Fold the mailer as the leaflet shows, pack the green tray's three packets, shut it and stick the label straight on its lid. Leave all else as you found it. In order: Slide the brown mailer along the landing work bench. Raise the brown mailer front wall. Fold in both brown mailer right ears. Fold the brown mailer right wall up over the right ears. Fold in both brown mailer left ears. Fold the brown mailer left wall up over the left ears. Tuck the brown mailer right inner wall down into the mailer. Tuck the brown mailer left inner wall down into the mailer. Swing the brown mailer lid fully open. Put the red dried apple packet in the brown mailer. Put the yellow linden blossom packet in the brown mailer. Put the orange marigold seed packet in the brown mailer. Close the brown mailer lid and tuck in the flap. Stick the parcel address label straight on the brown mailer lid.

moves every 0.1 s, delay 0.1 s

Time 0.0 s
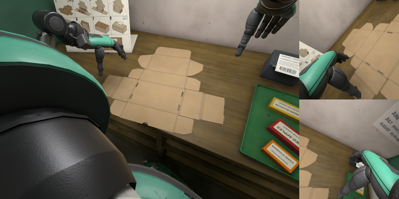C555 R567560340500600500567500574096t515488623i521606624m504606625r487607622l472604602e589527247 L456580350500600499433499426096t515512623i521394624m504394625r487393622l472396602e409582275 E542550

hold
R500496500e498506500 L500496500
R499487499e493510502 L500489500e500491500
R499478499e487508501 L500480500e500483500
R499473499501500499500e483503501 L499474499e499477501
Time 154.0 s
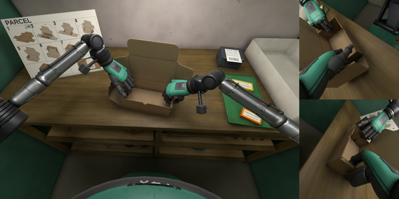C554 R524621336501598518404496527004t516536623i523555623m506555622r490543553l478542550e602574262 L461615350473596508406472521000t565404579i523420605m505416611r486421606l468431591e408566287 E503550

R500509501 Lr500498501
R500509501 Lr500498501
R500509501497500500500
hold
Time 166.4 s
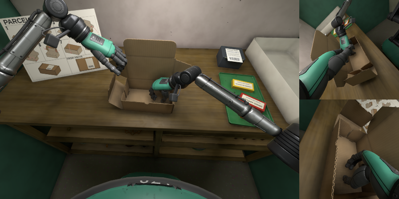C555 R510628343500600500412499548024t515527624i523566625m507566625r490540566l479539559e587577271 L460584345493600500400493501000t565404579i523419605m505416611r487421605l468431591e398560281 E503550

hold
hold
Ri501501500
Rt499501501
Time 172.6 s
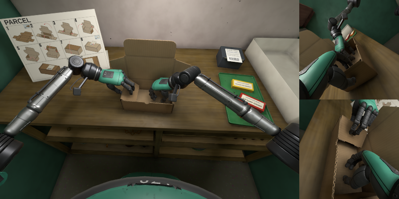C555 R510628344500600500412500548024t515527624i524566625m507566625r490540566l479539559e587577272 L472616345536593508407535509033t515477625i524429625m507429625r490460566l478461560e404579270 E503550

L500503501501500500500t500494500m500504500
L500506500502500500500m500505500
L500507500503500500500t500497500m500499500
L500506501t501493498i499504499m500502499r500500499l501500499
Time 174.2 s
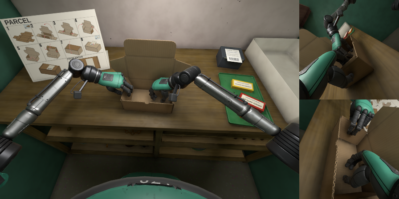C555 R510628344501600501412500548024t515528625i524567626m507566625r490540566l479539559e587577272 L470619345533594512406531510014t514464622i523435624m506436623r490459558l479460553e403579269 E503550

L504515501499499505500
L504517501499499508500t503485495i499507498m499507498r499499499l500499499
L504518501499499510500
Rt500502500 L504519501499499510500
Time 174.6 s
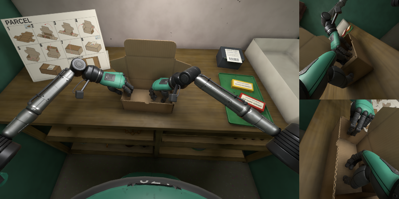C554 R510628345500600501412500548024t514527624i524566626m507566625r490540566l479539559e587577273 L471620346525596514403524509011t514464622i523438624m506438623r490458556l478459551e403579270 E503550

Ri499500499 L504519501498499510500r500499500
L503519500497499510500
Rt501502500 L503519500497499509500
L503519501497499505500
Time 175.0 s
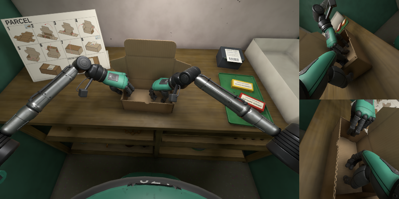C554 R510628344500600501412500548023t514528624i523566625m507566625r490540566l479539559e587577273 L470620346513598516401512508006t514462621i522442623m506441622r490456555l478458551e403577271 E503550

Ri501500501
Rt501501500 L502516501
hold
Rt502501500 Lt502489497i500500501m501500500
L501517501t502492498i500499501m500499501
L501519501497500501500t502493499i500498501m500498501
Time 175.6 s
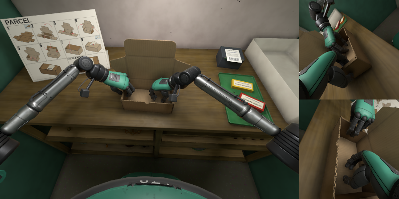C554 R510628344500600501412500548023t514527624i524566625m507566625r490540566l479539559e587577272 L470621346509598516401508507006t514463622i522442623m506442622r490456555l478458551e402577271 E503550

Rt502501501 L501521501497500502500t502494498
L501522501496499503500t502494498i501498500m500498500
L501523500495499503500t501494498
L500525500495499503500t501495499i500498500m500499500
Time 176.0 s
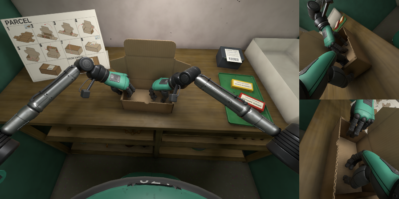C554 R510628345500600501412499548023t514528624i524566626m507566625r490540566l479539559e587577273 L470622346508598518400507507010t515464622i522440624m506440623r490457554l478458551e402577272 E503550

L500526500
L499527500
Rt503499501 L499527500
L498524500
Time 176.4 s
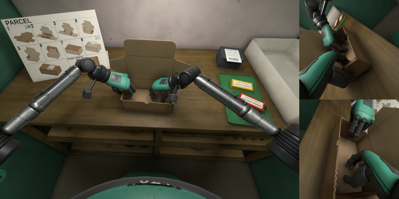C554 R510628345500600501412500548022t514529624i524566626m507566625r490540566l479539559e587577273 L471622346506598518400505506013t515467623i523438624m506439623r490457552l478458551e402577272 E503550

Rt503498501 L498519500t501493498
R500511501 L498513500
Rt503497500 L498509500t501492498i500501500
L498506500
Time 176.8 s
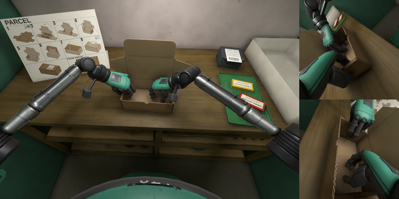C554 R510628344500600501412500548023t515528625i524566626m507566625r490540566l479539559e587577272 L471622346505598517400504506013t515466623i522438624m506439623r490457553l478458551e402576272 E503550

Lm500501500
L499506501497500500500t502493498i500501500
hold
hold
Lt501493498i500501500m500501500
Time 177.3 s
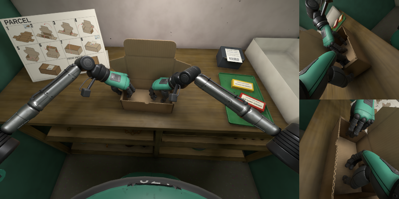C555 R510628344500600501412500548024t516527624i524566626m507566625r490540566l479539559e587577272 L470621345505599515400504507009t514464623i522440624m506440623r490456554l478458551e402576271 E503550

Rt501499501i499501500
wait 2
Lt502493498i500501500
Ri501500500
Lm500501500
hold
Lt501492498
hold
L500505501t501494498r500501502
R500511497499501500500t501499501 L500502501t501500500i501497501m500497501r500503503l501502502
L500491501t501507501i501494501m500494502r500501507l500501505e497494504
L500475501t501509501i501493501m500493502r500502510l501502505
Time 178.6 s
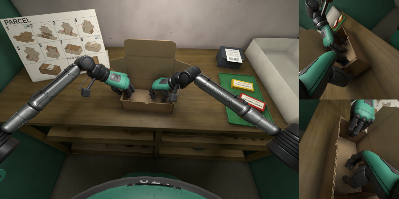C555 R510628344501600501413500549024t515527624i524566625m507566625r490540566l479539559e587577272 L470621345505599515400504506008t514464623i523441624m506441623r490457555l478459551e402576271 E503550

R501512497 L499459502499496499500t500508501r500501508
R501512497500500501500 L498453501499489497500l500500502
L497455501499481496500t500501500l500500502
Rt502499500 L496462501498475495500r500500501
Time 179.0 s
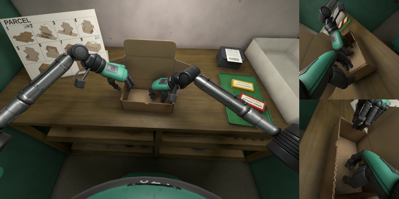C555 R510628344501600501413500549024t514527625i524566625m507566625r490540566l479539559e587577271 L470607345505599514400506500024t515473624i524434625m506434625r490460565l479461557e399572272 E503550

L495467502497472495500l501500502
Rt503499500 L495468502498470494500
L495468501498470494500
Rt503500501 L495468501498470494500
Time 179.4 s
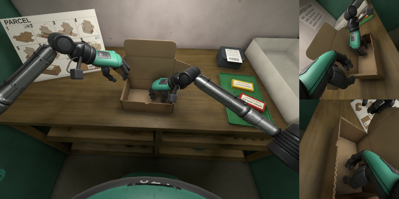C555 R510628344500600501413500549024t514527624i524566625m507566625r490540566l479539559e587577271 L468592345507599514408512462024t515472624i524434625m506434625r490460566l479461559e393568268 E503550

L496468502498470494500
Rt504500501i499500500 L497468502498470494500
Rt504500501 L503467503498471494500
L512465505498471493500
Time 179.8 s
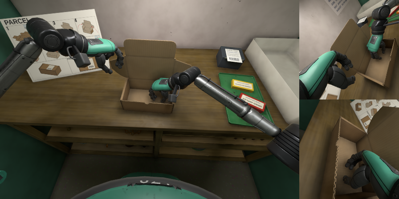C555 R510628344500600501413500549024t514527624i524566625m507566625r490540566l479539559e587577271 L466580345508598515429517431024t515472624i524434625m506434625r490460566l479461559e390566266 E503550

L525462507498471492500
Rt505500501 L536460509498472491500
Ri501500500 L543463516499475492500
L543470525499480493500
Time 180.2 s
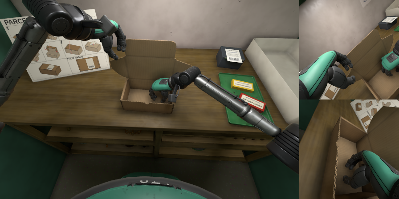C555 R510628344501600501413500549024t514527624i523566625m507566625r490540566l479539559e587577271 L475563347513598517469520407024t515472624i524434625m506434625r490460566l479461559e401567279 E503550

L537481531500487495500
L526493533500494498500
L515501526
L505503515
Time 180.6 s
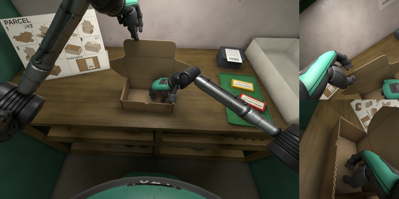C555 R510628344501600501413500549023t515528625i524566625m507566625r490540566l479539559e587577271 L489554356516597519490521403024t515472624i524434625m506434625r490460566l479461559e419563294 E503550

Rt505499500
hold
hold
hold
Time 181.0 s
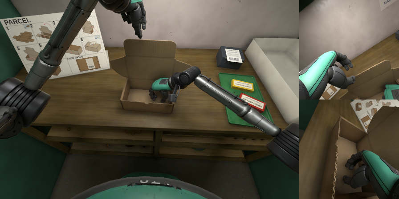C555 R510628344501600501413500549024t515527624i524566625m507566625r490540566l479539559e587577271 L492554361516597520491521403024t515472624i524434625m506434625r490460566l479461559e421563295 E503550

L500507501
L500513501501500500500
Rt505500501i499500500 L500519501
L500522500502500499500
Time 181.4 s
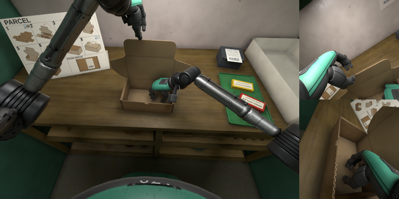C555 R510628344500600501413500549024t515527624i524566625m507566625r490540566l479539559e587577271 L491555361516597520491521403024t515472624i524434625m506434625r490460566l479461559e420564294 E503550

L500521500
L500517501501499500500
L500509502
Ri501500500 L500504501500500500500
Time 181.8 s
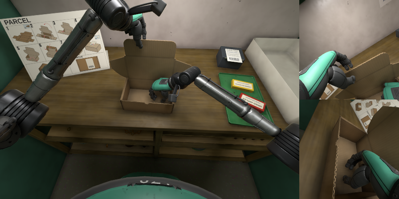C555 R510628344501600501413500549024t515527624i523566625m507566625r490540566l479539559e587577271 L492564361516596522491524403024t515472624i524434625m506434625r490460566l479461559e418568290 E503550

hold
hold
Lt500498500i500501500m500503500
Lt500496500i500504500m500505500
hold
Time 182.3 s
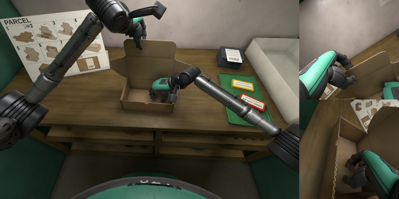C555 R510628344501600501413500549024t515527624i524566625m507566625r490540566l479539559e587577271 L492565361516596523491524403023t515472624i524434625m506434625r490460566l479461559e418569290 E503550

Lt500496500i500504500m500505500
Lt500497500i500504500m500505500
Lt500497500i500504500m500505500
Lt500497500i500504500m500505500
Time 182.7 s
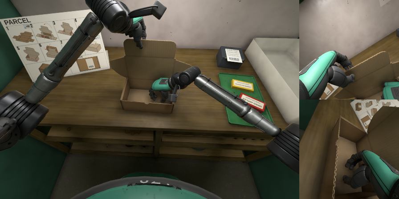C555 R510628344501600501413500549024t515527624i524566625m507566625r490540566l479539559e587577271 L492565361516596523491524403014t515468624i524438625m506440625r490460566l479461559e418569290 E503550

Lt500497500i500504500m500505500
Lt500496500i500504500m500505500
Lt500496500i500504500m500504500
Lt500496500i500504500
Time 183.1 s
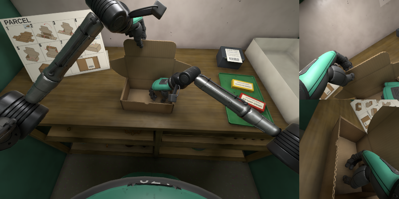C555 R510628344501600501413500549024t515527624i524566625m507566625r490540566l479539559e587577271 L492565361516596523491524403004t515464624i524444625m506447626r490460566l479461559e418569290 E503550

Lt500501500i500504500m500500499
Rt506499501 Lt500493498i499502499m500505498r500500499
Lt501485494i498505497m500508495r500500497l500500498
Lt502478491i498507496m499511494
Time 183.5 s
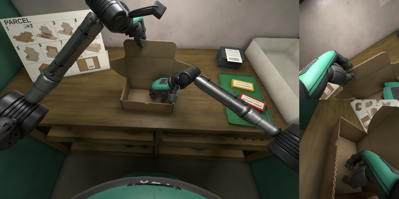C555 R510628344501600501413500549024t515527624i524566625m507566625r490540566l479539559e587577271 L492565361516596523491524403001t515463624i524447625m506448625r490460566l479461559e418569290 E503550

Lr500500497l501500497
L500501501501500500500i498508497r500500497
L499502495507500499500r500500497l501499498
Rt505499501 L498505489515500499500r500500497l500500498
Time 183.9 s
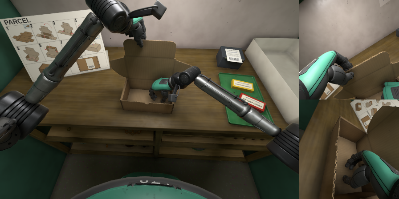C555 R510628344501600501413500549024t515527624i524566625m507566625r490540566l479539559e587577271 L492565361516596523491524403000t515461624i523447625m505448625r490460562l479461556e418569290 E503550

L497509483524500498500
L497514481530499498500m500511494r500500497l500500498e470521460
L497518483533499497500
L498523487533500497500t502483494i498510496m499513494r500499498l500499498
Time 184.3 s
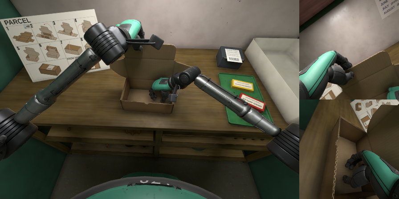C555 R510628344500600501413500549023t515528625i524566625m507566625r490540566l479539559e587577272 L491566356518584551493553416000t515459623i523446625m506447625r490460559l479460554e409575279 E503550

L499527493531501498500t501485494i498512495m498514493l500499498
L499531498530500498500t501485493i498512495m499513493r499499499e497519462
L500535504529500498500e501512478
L500536508529500498500t502486494r499499499l500499499e506507493
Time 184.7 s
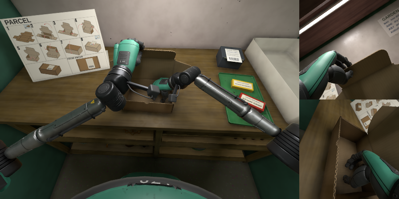C555 R510628344500600501413500549023t514528624i524566625m507566625r490540566l479539559e587577272 L490570352522551583496586449000t516455622i523443626m501445627r490459557l478459552e404583262 E503550

Rt506497501 L501531510527500498500e512508500
L501526511523500499500i498511496r500499499e517509504
L501519509515501499500
L501511506
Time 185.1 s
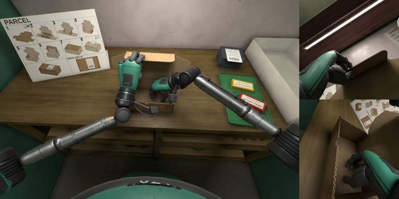C555 R510628344501600501413500549024t515527625i524566625m507566625r490540566l479539559e587577271 L491579355522515596499599485000t516457623i523445625m504445627r490458556l478458551e408586260 E503550

Rt506498500 Lt502483493i499509497m502513494r500499500
hold
hold
L501506502t500492497i499504498m498506497
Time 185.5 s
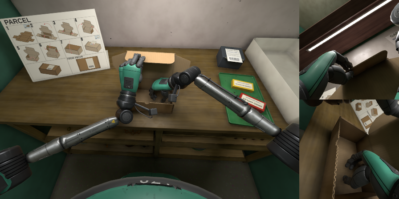C555 R510628344501600501413500549024t515527624i524566625m507566625r490540566l479539559e587577271 L491581355523509597500600491000t517458623i524445626m507445627r490457556l478458551e409587262 E503550

L502510501t499500500i499500500m498501500r500501500
Rt506499501 L502515500t499501500i499499500m498499500
Ri499501500 L501519499t500502500i499499500m499499500
L501521499t500502500i499499500m499499499
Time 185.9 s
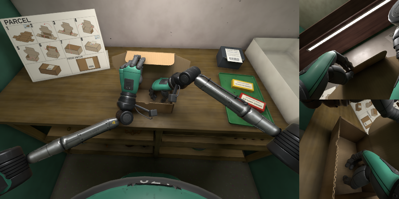C555 R510628344500600501413500549024t515527624i524566625m507566625r490540566l479539559e587577271 L491583355523509597500600491001t516459623i524443626m505442628r490458556l478458551e410587261 E503550

L501522499t500503500i500498500m499499499
Rt503500501m500499500 L500520500t500511500i500492499m500492497r500502502l500501501
Rt501505499i500497499m500497499r500500499l500501499 L500517501t499514500i500491498m501494496r500501506l501502505
Rt501510498i500494499m499495498r500500497l501500497 L500506497t499511501i500492498m501497496r500501506l500502504
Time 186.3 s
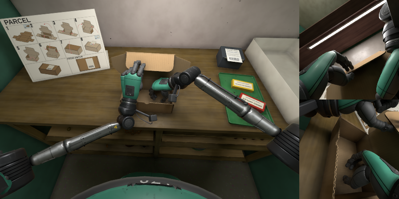C555 R510628344500600501413500549024t515527624i523567625m507566625r490540566l479539559e587577271 L491589354523509597500600491010t516463624i523439626m504436628r490458556l478458551e411588261 E503550

Rt502511497m499495498 L499491490t499504501m502502497l501501506
Rt501499501i501502501m500503501r500500501l500500501 L498475484494500501500t500499501m502504498r500500502
Rt502497502l500500502 L497463482486499501500m502504499r500500502l501500504
Ri501506501 L498461484482500501500i500502501m501504500r500500502l500500502
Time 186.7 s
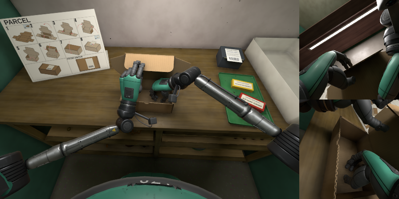C555 R510628343501600501413500549017t514530623i523562624m506562624r491540564l479539557e587577271 L490587350523512597499599488029t515474624i524430624m506430624r490460563l479461557e408588258 E503550

Rl500500501 L499468489483500501500i500503501m500503501r500500502
Rt503498501 L500481494488500501500i500503501m499501502r500500502
Ri499500500
Ri499499500 Li500501500
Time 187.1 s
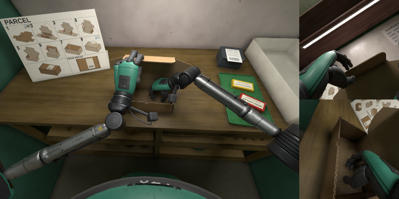C555 R510628344500600501413500549025t513527624i524567625m506566625r490540566l479539559e587577271 L490574344522534591498594466024t515472625i524433625m507434625r490460565l479461559e403586253 E503550

Rt503499501
Rt503498501m500501500 L500501502
R501504498t504491501i500506500m500506500 L496498501496499501500t500506500i500495500m500494500
R502491498t504484500i500512500m500512500 L489493500491497503500t500512500i500489500m500489500
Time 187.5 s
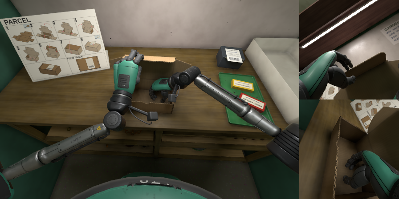C555 R510628344500600501413500549024t514527624i523567625m506566625r490540566l479539559e587577271 L490574344522535591497594465024t515472625i524433625m506434626r490460566l479461559e403586252 E503550

R501469498t504475499i500516500m500516500 L481488498485494505500t500516500i500484500m500484500
R501444500t500481499i500516500m500516500 L474483496479492506500t500518500i500483500m500483500e487486509
R512440495501498501500t498491500 L470485498474494507500t500518500i500483500m500483500
R530451490503495501500t497499500 L468492503472498507500
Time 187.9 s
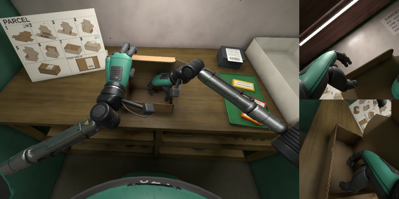C555 R510616342500600500413500549062t518506624i523583626m506583625r490540566l479539559e589574272 L483570342513553584496585447056t515488625i524417626m506417626r490460566l479461559e399583253 E503550

R550469485505493502500t498502500 L467499509472502507500i500494500
R563484482506492503500e549480461 L467502512472505506500
R569494483505499503500e549476453 L467503513471506505500
R570499487504510503500 L467503513471506504500
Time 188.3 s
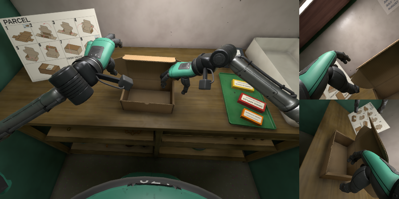C555 R524602338498600506410495543068t515505624i523588625m506588625r490540566l479539559e605567263 L471570344507579561488562422079t515501625i524406626m506406626r490460566l479461559e389570259 E503550

R564501492502519503500 L467505512475510504500
R556502498500525503500 L468508511480517504500
R548502501499528503500 L472509509487523503500
R545502502499529503500 L477509507494527502500
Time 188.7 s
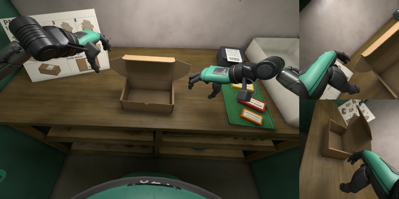C555 R551601334495599512418489556068t515505624i523588625m506588625r490540566l479539559e620556244 L457572348506596528474528408080t515501625i524406626m506406626r490460566l479461559e382556261 E503550

R544502502498529503500 L480509506498528501500
R545502503498529503500 L481509506499528500500
R545502503499530503500 L482509506499528500500
R544502503499530503500 L482510506499529501500
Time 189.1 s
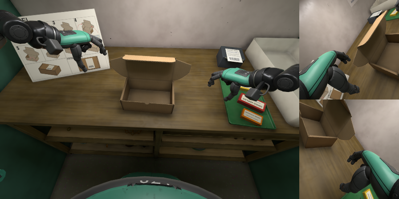C555 R572602335496599512453487587068t515505624i523588625m506588625r490540566l479539559e625544235 L447576351512598515437519424080t515501625i524406626m506406626r490460566l479461559e378550258 E503550

R544502503499529503500 L482510506499529501500
R544502503499529503500 L483510506499529501500
R544502502499530504500 L485509505500526501500
R544502502499530504500 L488507504500521501500
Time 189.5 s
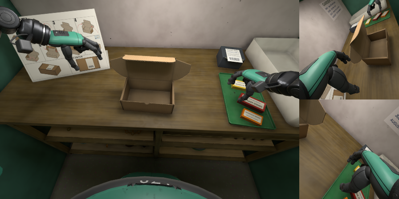C555 R590603336497599513492487599068t515505624i523588625m506588625r490540566l479539559e627535231 L439580353516598508413518455080t515501625i524406626m506406626r490460566l479461559e383555264 E503550

R545502502499530503500 L492504502500514500500
R544502502499529503500
R543508502499529503500
R541518502498528503500 L500500499500500501500
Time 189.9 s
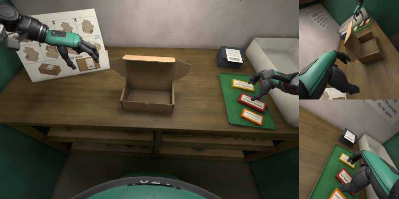C555 R608603337497599513534489593068t515505624i523588625m506588625r490540566l479539559e627532230 L436582354518598505405519475080t515501625i524406626m506406626r490460566l479461559e387557270 E503550

R530529502499520502500
R514536501499510501500
R502530500
R499515500500500499500
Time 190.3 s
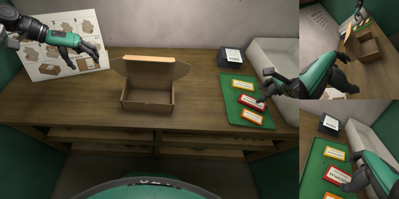C555 R621613338497599513559492580068t515505624i523588625m506588625r490540566l479539559e626542232 L436582354517598505405518475080t515501625i524406626m506406626r490460566l479461559e386556270 E503550

hold
L500500500
hold
hold
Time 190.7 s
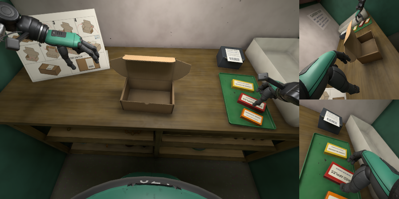C555 R621617338498599513559491580068t515505624i523588625m506588625r490540566l479539559e625545232 L436582354517598505405518475080t515501625i524406626m506406626r490460566l479461559e387556270 E503550

hold
L500499499
hold
L500500499
hold
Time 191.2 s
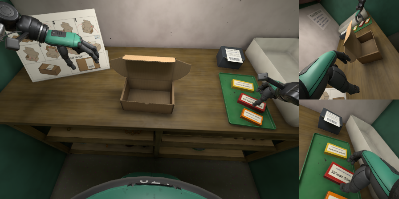C555 R621617338498599513559491580068t515505624i523588625m506588625r490540566l479539559e625545232 L436582354517598505405518475080t515501625i524406626m506406626r490460566l479461559e386556270 E503550

hold
R499507500500499500500e500500502
R497515499e498507503
R498522499500499500500e497512501
R499524499
